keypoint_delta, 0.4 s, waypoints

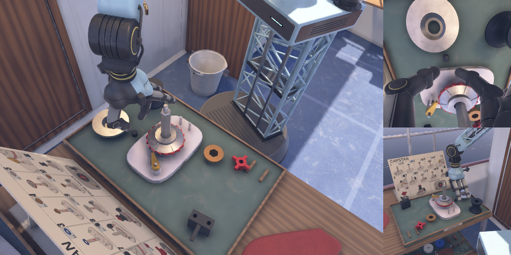R -124 604 486, 2 100 5, 70 -5 71, 28, tips 0 -26 175, 30 124 158, 0 25 177, -30 124 158. Camera 699, 5 79 61, 100 -7 0

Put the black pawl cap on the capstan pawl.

R499523501495500496502500502t500498500i500501498m500500501r500501500
